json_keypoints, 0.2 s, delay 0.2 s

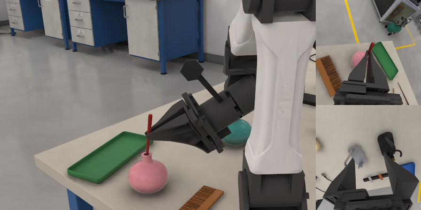R 398 -295 916, -4 -2 -100, -2 100 -2, 75. L 289 349 917, 38 77 -50, 92 -24 32, 4. Camera -254 651 1206, 81 -47 -36, -52 -85 -5
{"right": {"points": [402.7, -292.6, 1035.6, 398.9, -342.9, 916.9, 397.0, -248.0, 914.7]}, "left": {"points": [243.1, 256.2, 978.0, 299.9, 346.3, 921.3, 277.7, 352.1, 913.5]}}

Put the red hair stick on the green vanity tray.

{"left": {"points": [237.6, 254.9, 1024.3, 290.5, 345.3, 964.9, 272.0, 350.2, 959.2]}}
